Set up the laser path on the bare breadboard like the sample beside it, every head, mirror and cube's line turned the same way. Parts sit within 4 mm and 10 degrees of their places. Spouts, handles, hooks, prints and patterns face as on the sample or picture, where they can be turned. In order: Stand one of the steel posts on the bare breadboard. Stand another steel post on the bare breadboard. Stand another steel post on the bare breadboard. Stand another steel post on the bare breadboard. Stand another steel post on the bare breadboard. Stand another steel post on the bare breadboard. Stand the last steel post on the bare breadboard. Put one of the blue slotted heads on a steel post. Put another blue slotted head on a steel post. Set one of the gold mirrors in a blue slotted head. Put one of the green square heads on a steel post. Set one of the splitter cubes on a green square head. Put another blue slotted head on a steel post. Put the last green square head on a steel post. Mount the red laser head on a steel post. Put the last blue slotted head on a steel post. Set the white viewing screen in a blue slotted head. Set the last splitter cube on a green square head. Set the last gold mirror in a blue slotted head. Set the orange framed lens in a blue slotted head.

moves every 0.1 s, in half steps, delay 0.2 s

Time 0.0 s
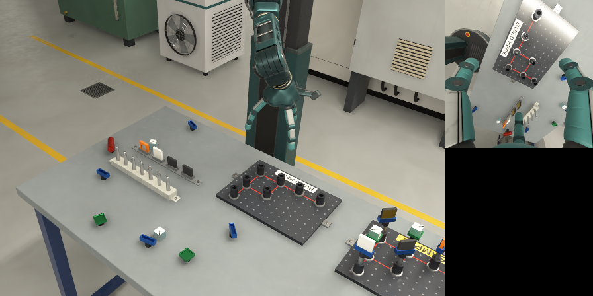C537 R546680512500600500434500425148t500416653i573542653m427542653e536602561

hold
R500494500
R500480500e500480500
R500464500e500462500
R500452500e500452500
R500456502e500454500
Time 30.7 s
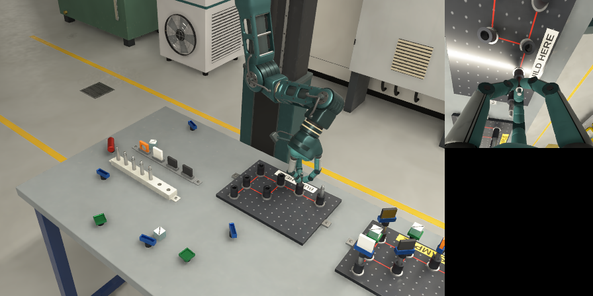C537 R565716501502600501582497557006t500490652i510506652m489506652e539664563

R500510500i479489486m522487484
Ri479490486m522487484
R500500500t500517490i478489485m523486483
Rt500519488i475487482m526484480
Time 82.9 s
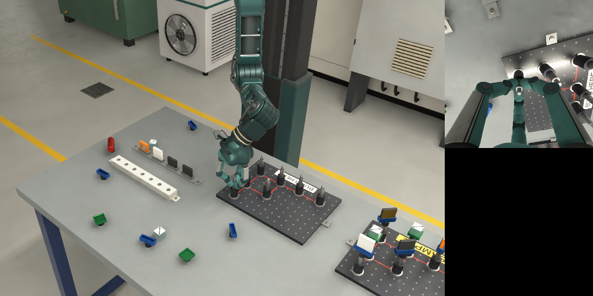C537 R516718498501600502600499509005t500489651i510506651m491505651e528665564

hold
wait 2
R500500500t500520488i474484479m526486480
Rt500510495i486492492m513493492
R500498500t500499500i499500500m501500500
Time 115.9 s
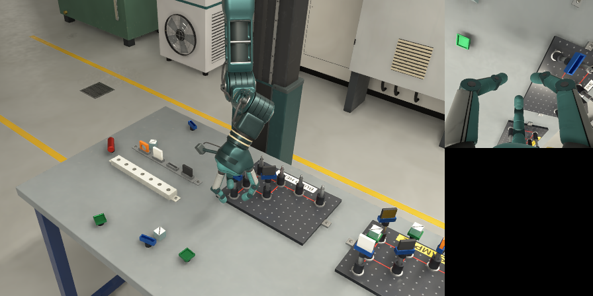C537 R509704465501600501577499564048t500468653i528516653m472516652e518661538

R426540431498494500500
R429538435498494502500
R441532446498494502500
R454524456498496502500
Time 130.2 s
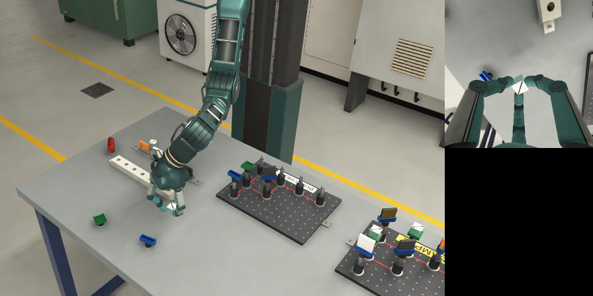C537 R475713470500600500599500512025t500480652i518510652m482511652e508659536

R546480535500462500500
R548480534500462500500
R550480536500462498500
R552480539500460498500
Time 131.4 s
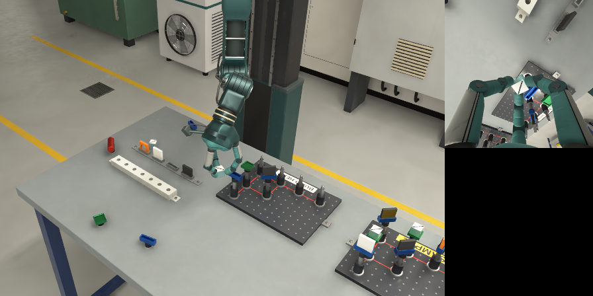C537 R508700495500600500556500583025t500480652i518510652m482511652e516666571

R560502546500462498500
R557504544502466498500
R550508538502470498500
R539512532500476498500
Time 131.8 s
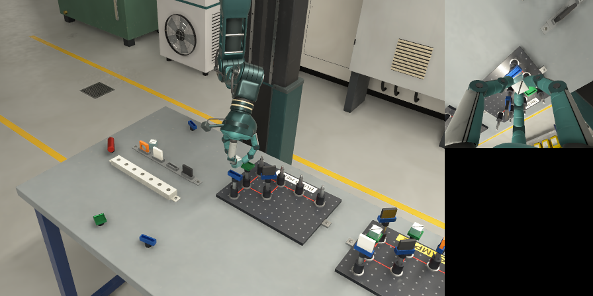C537 R520700505499600500531500595025t500480652i518510652m482511652e514665582

R526516521500484498500
R514516513500492500500m507494497
R507512505m507494497
R502504502500500498500m507494497
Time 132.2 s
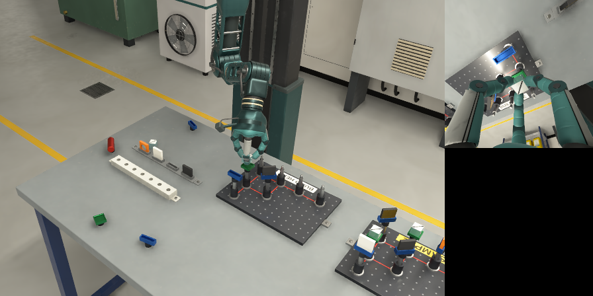C537 R526703510499600500518500598025t500480652i518510652m482511652e510664587

R500500500m507494496
Rm507494496
Rm507494496
R500502500m507494497
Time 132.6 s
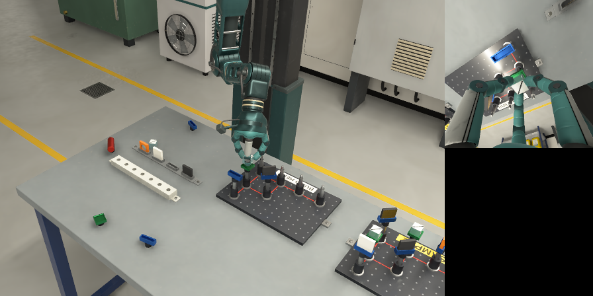C537 R527703510500600501518499598025t500480652i518510652m482511652e510664587

R498506498498502498500m507494497
R498508498m507494497
R500510500m507494496
R500512502m507494496
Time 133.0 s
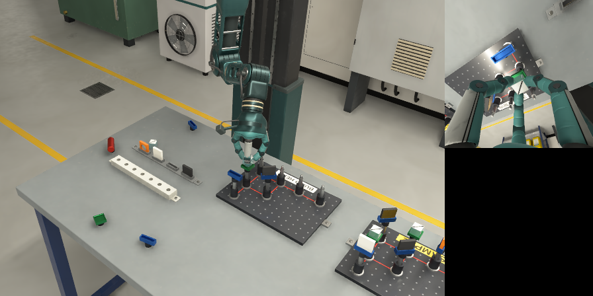C537 R527704510501600500519500598025t500480652i518510652m481511652e510664588

R500512500m507494496
R500508500m507494497
R500504500m507494497
Rm507494497
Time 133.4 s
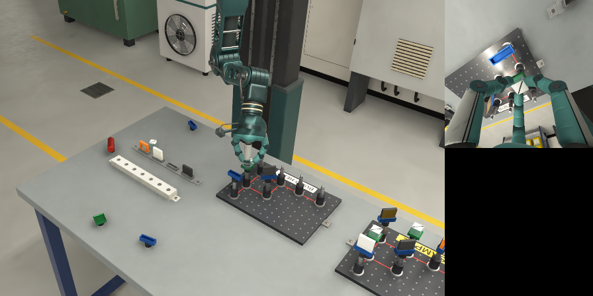C537 R527707510501600500519500598025t500480652i518510652m482511652e510663588

Rm507494496
Rm507494497
Rt500503499i497498499m503497499
R500500500t500499500i500500501m500500501
R500498500i501501500m499500500
R500498500t500498500i502501500m499501500
R500490500t500498499i502501499m498501499
R500478500t500497500i503502500m497502500
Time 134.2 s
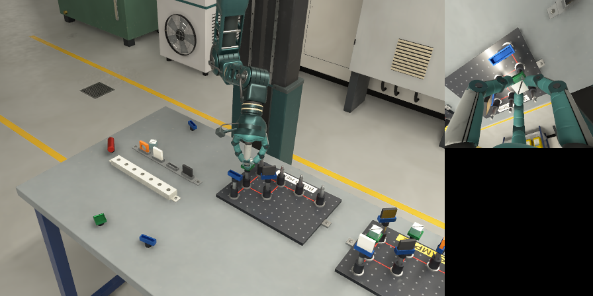C537 R527706510501600500519500598027t500478652i519511653m480511653e510663588

R497464495500502500500t500496500i503502500m497502500
R489456492502504500500i503502500
R474462479502512500500i502501500
R455480461500522502500t500499500
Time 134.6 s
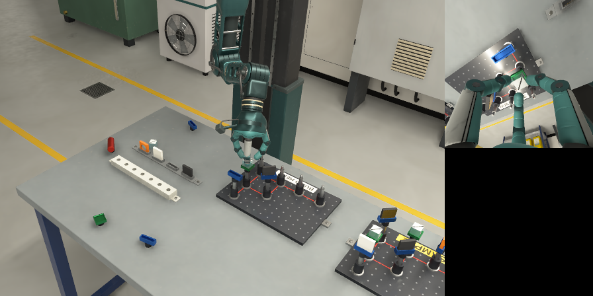C537 R526701509501600500520500598034t500475652i522513652m477513652e511664586

R437494445500530502500
R428500439500534500500
R423502436500538500500
R422502438500538502500
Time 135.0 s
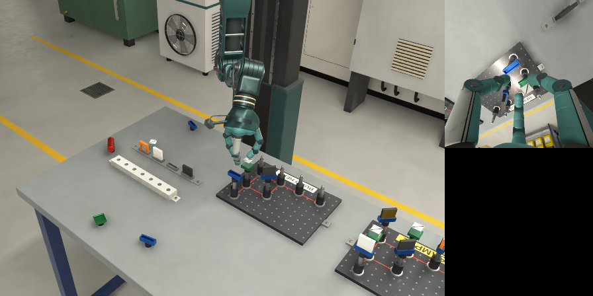C537 R516697500501600500536500593037t500473652i523513652m477513653e516666575

R424502438500538502500
R426502441500538502500
R426502443500538502500
R428502443500538502500
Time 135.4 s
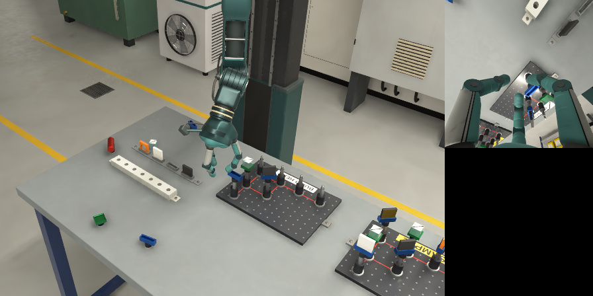C537 R500698487501600500561499580037t500473652i523513652m477514653e515666559

R430502443500538502500
R431500446500536502500
R431500446500536502500
R433502446500538502500
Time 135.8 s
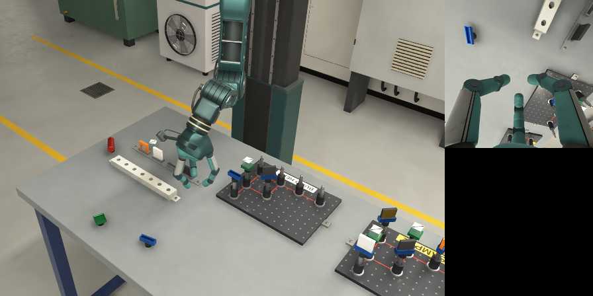C537 R485698475501600500580499560037t500473652i523513652m477514653e511663544

R435502449500538502500
R435500449500538502500
R438500451500536500500
R444502454500534500500
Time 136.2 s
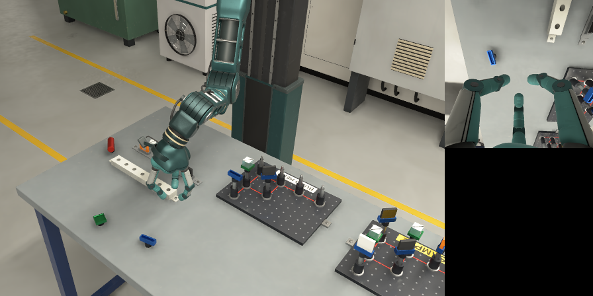C537 R471699464500600501593499536037t500473652i523513652m477514653e504656529

R453502460500530502500
R463500468500524502500
R476500477498516502500
R484500487498510502500
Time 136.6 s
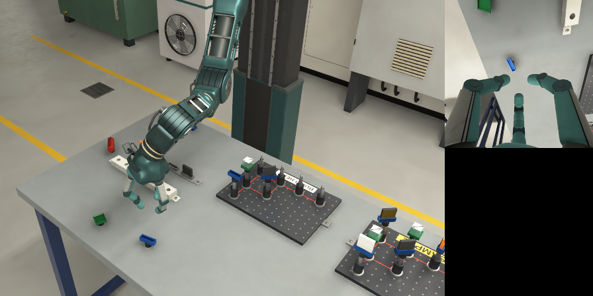C537 R460699454500600501599499513037t500473652i523513652m477514653e498647517

R491500494500506500500
hold
hold
hold
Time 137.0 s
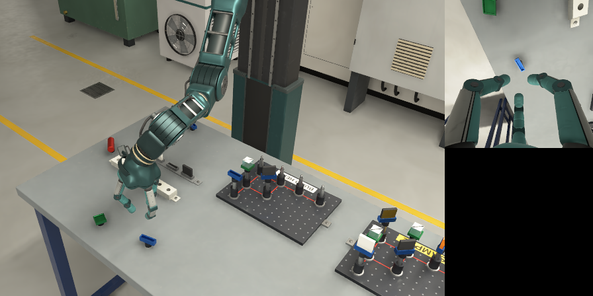C537 R456699452500600500600500506037t500473652i523513652m477514653e497644514

R502502500
R502512500e502512500
R500528500e500528500
R500542500e500542500
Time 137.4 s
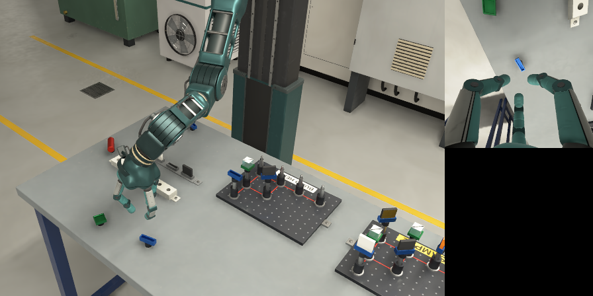C537 R457700452500600500600500506037t500473652i523513652m477514653e497645515

R498550500e500546500
R500554500e500546502
R500550500e500544502
R500542500e500544500
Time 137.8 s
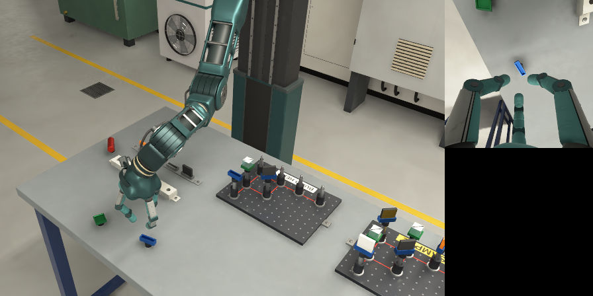C537 R456710452500600500600500506037t500473652i523513652m477514653e497654515

R500528500e500544500
R500512500
hold
hold
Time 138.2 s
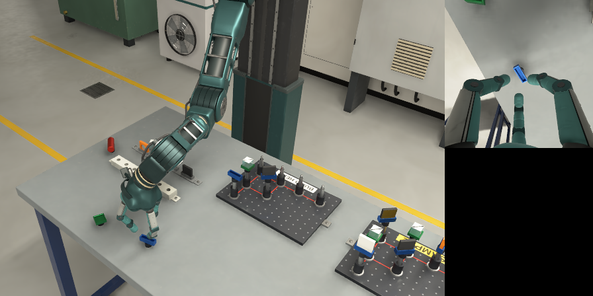C537 R457717452500600500600500506037t500473652i523513652m477514653e497662515

hold
hold
R500514500t500499500m501500500
R500528500t500503499i496498498m505497498
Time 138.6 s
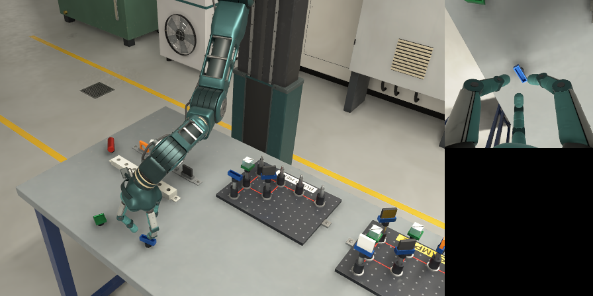C537 R457716452500600500600500506037t500473652i523513652m477514653e497662515

R500540500t500501500i500500501m501500500
R500544500t500502500i497498499m503498499
R500538502t500499501i501501501m498501501
R500526502
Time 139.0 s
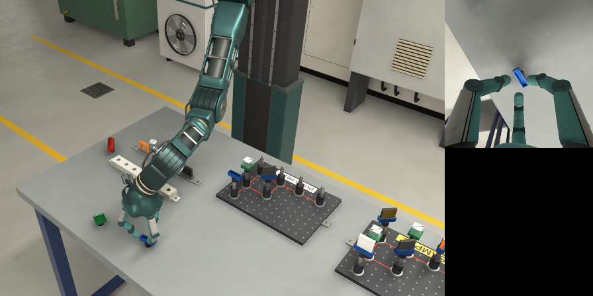C537 R457724452500600500600500506033t500475652i522513652m479512652e497662514

R500514500
hold
hold
hold
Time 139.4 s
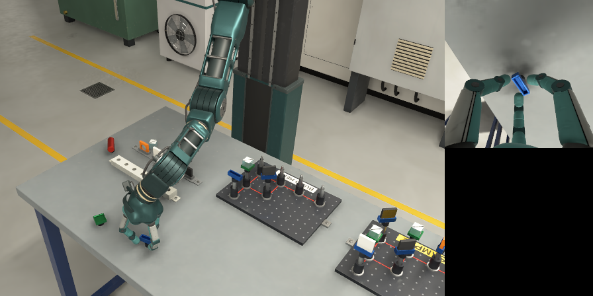C537 R457727452500600500600500506035t500474652i522513652m478513653e497662514

Rt500505500i496498500m504497500
hold
Rt500505500i496498500m505497500
Rt500505500i496498500m505497500
Rt500505500i496498500m505497500
Rt500505500i496498500m505497500
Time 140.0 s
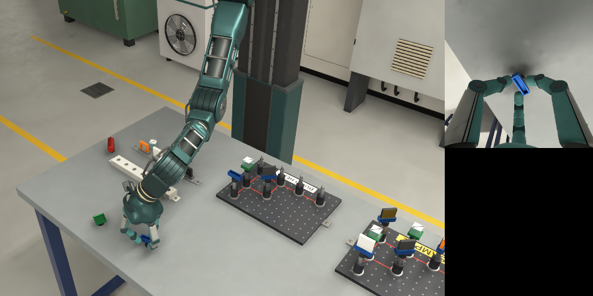C537 R457727452500600500600500506025t500479653i519511652m482510653e497662514

Rt500505500i499500500m505497500
Rt500499500m505497500
Rm506497499
Rt500503499i496498498m504498498
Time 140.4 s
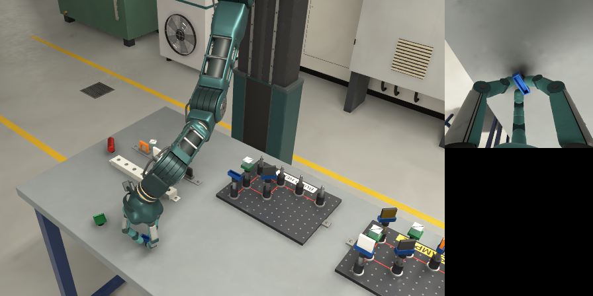C537 R457727452500600500600500506018t500484653i518510653m486508653e497662514

Rt500508497i491495496m507496495
hold
R500492500
R500478500
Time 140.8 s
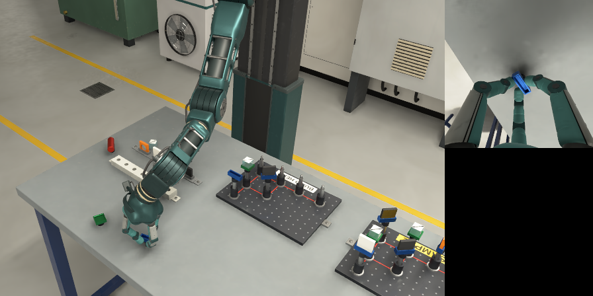C537 R457727452500600500600500506014t500487652i518510653m490506652e497662514

R507464503500498500500
R520454510500492500500
R545454519500482500500
R574460529500472500500
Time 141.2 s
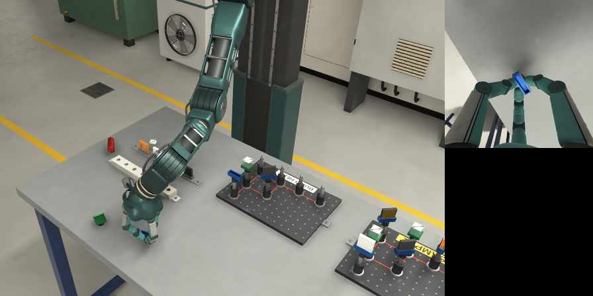C537 R458722452500600500600500507013t500488651i518510653m491505651e498664516

R592466538502466502500
R600466542502464502500
R602466540502462500500
R600468540502462498500
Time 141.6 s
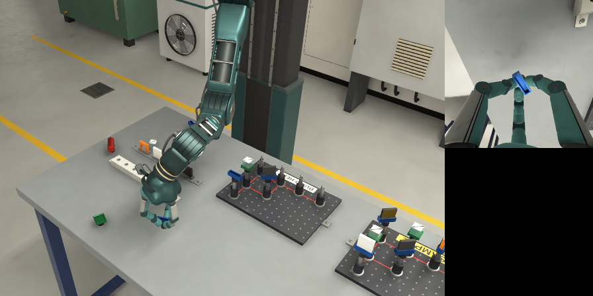C537 R473714459499600500596501527013t500488651i518510653m491505651e507673527

R600470540504464499500
R602470540504464499500
R602468540502464500500
R602468542502464500500
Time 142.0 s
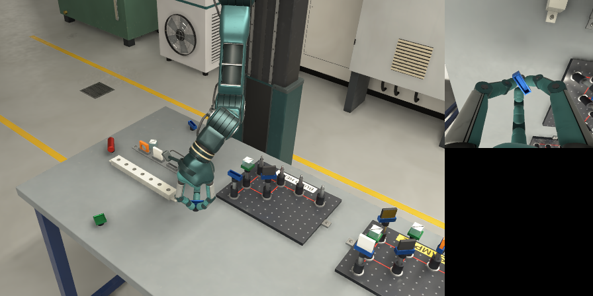C537 R494707468498600501586501552012t500488651i518510653m491505651e515678537

R602470542502464498500
R602470542502466498500
R602470542504466499500
R602470540504466499500
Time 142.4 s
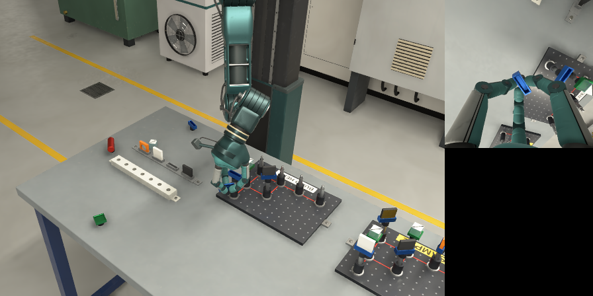C537 R515700477497600501569501572012t500488651i518510653m491505651e521680543

R603470538502466498500
R605470535498464500500
R603480534498466500500
R597500537500468498500
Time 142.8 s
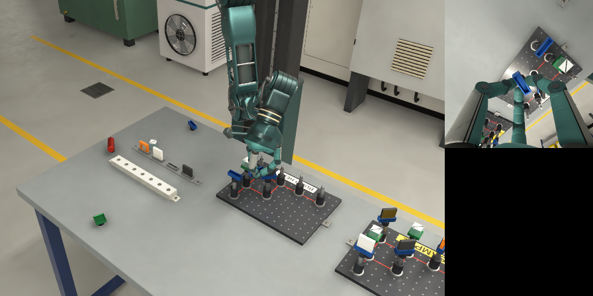C537 R537694486496600502549500587012t500488651i518510653m491505651e528680545

R588522542504472499500
R579540546506476499500
R565546543506480499500
R551544532504484499500
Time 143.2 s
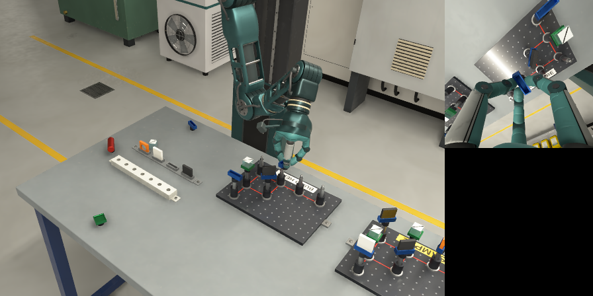C537 R556695494495600501528500596012t500488651i518510653m491505651e532680550

R535536519502490498500
R520528510500494498500
R509516504
hold
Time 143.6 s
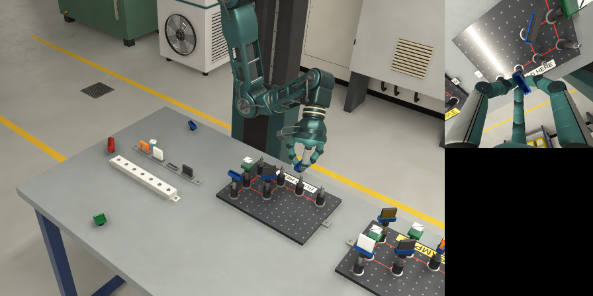C537 R566704500495600503518498598012t500488651i518510653m491505651e531681554

hold
R500500500
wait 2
R502502498502500502500
R506506499502502511500
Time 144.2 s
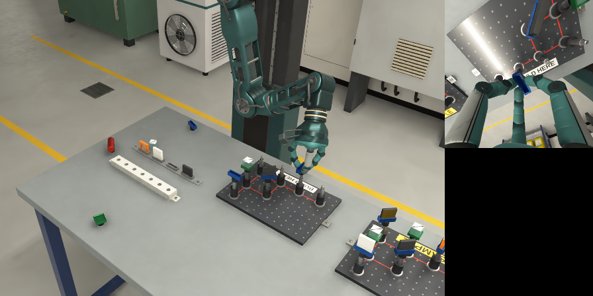C537 R567705501496600503518498598012t500488651i518510653m491505651e531681555

R506508499500504512500
R504508499
R500510500
R498512500
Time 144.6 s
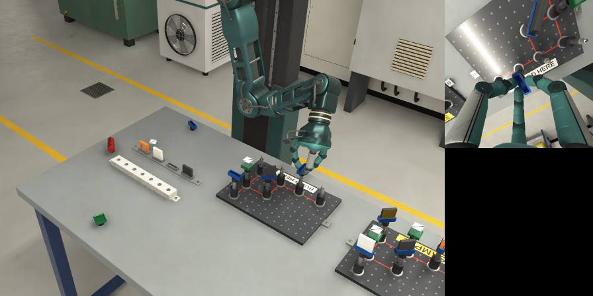C537 R568707500490599503520499598012t500488651i518510653m491505651e533681554

R498512500
R500512500
R500512502
R500508500
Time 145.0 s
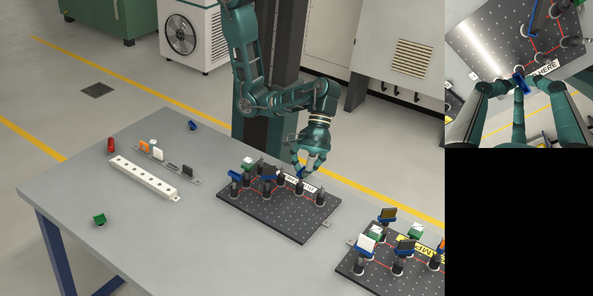C537 R567709500490599503520499598012t500488651i518510653m491505651e532681554

hold
R500502500
hold
Rm504498498
Rt500499500i494497497m501500499
R500500500t500490501i502501499m492505501
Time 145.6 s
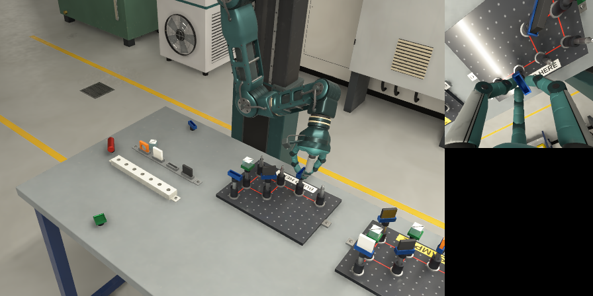C537 R567710501490599503520499598012t500488651i518510653m491505651e532681555

R500498500t500483501i508505499m484510501
Rt500482501i510506500m482510502
R500488500
R500474500
R492456498500502500500m498501500
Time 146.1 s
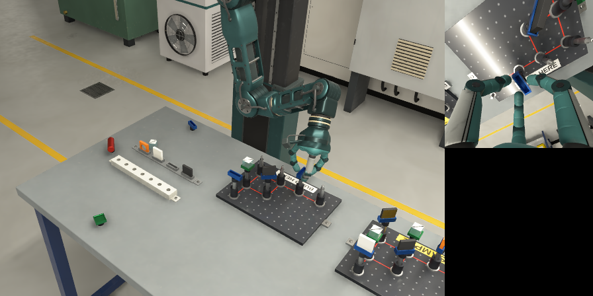C537 R567710501490599504520498598041t500471652i525515652m476514652e532681554

R481444494500504500500
R454444487498506500500
R427452478496510499500
R405470475496516499500
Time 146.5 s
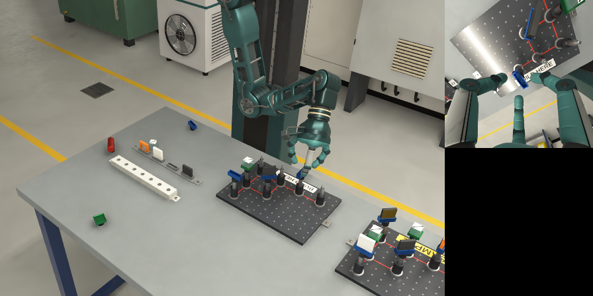C537 R565700500491599503521499598048t500468652i528516653m472516653e534680551

R394488479498520500500
R389498482500520500500
R387502484500520500500
R389504482498520500500
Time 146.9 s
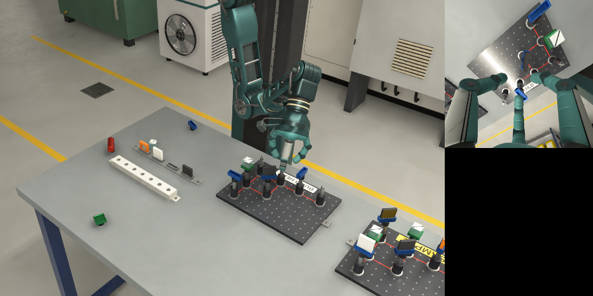C537 R545695495492600502533500594048t500468652i528516653m472516653e527681551

R390508480498520500500
R392514479498518500500
R392520479498518500500
R392522479498520500500
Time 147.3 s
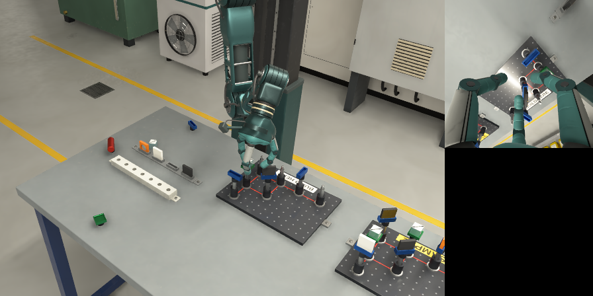C537 R521696491494600503546500589048t500468652i528516653m472516653e520682553

R392522481498520500500
R392524481496520501500
R392524479496518501500
R392524479498518500500
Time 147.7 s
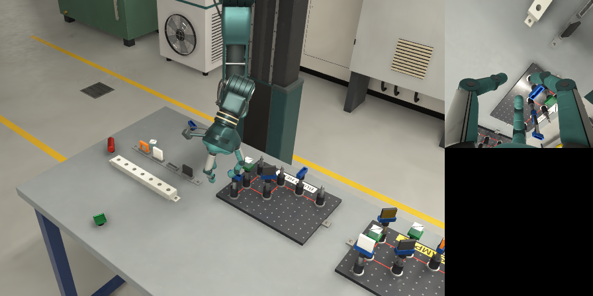C537 R499701487496600503558500581048t500468652i528516653m472516653e515682552

R392524481498520500500
R392524481498520500500
R392524481498520500500
R392524481498520500500
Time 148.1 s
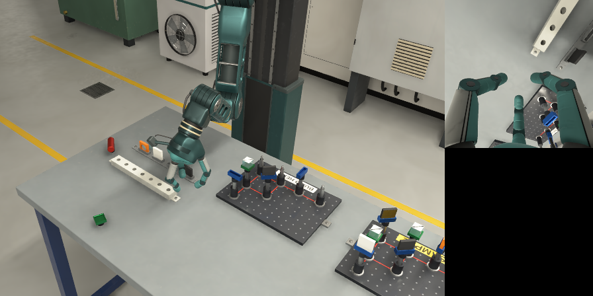C537 R476706482497600502569501572048t500468652i528516653m472516653e508681547

R392524481498520502500
R394524481498518500500
R394524481498518500500
R396524482498520500500
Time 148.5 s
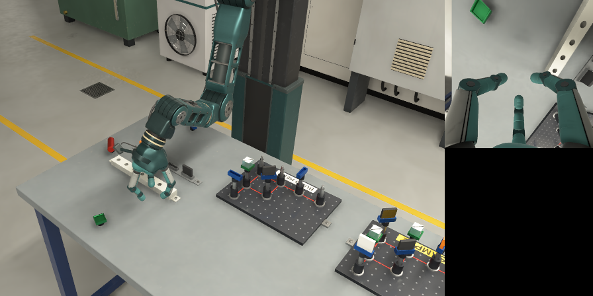C537 R453711478498600502579500562048t500468652i528516653m472516653e498677540

R401522483498520500500
R415518485498516502500
R431514487498512502500
R453510491500508502500
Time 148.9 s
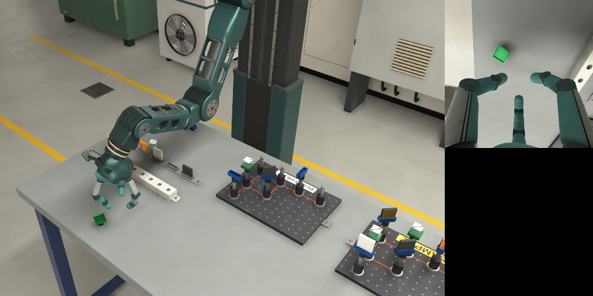C537 R432716475500600501587499550048t500468652i528516653m472516653e487670533

R471506492500506500500
R487504495
R496504497
R500504500
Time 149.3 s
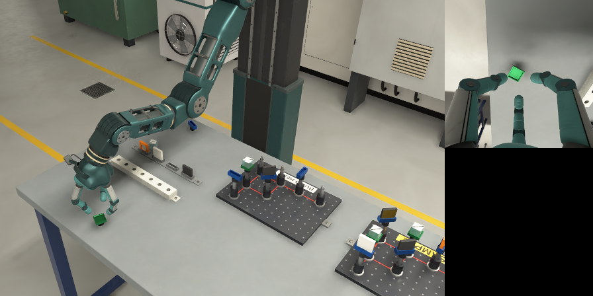C537 R422718473501600501589499545048t500468652i528516653m472516653e482666530

hold
hold
R502512500
R502524500
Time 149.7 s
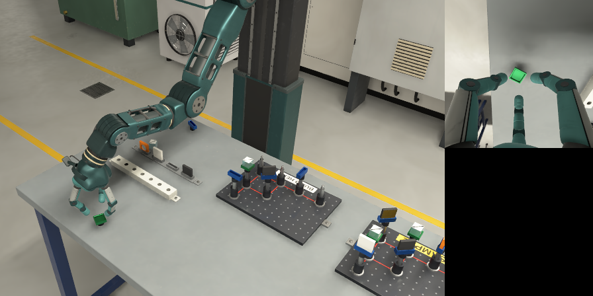C537 R422719473500600500589499545048t500468652i528516653m472516653e482666530

R502536500
R500538500
R500534500
R500524500
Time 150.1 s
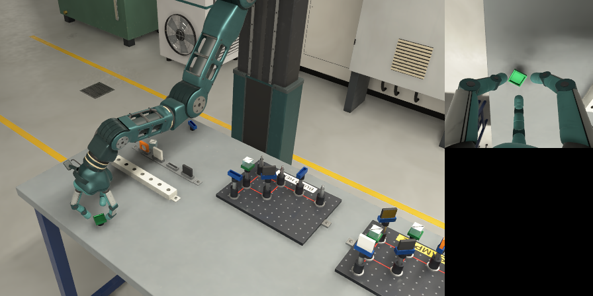C537 R422724473501600500589499545048t500468652i528516653m472516653e482667530

R500512500
hold
hold
Rt500502500i497498500m503498500
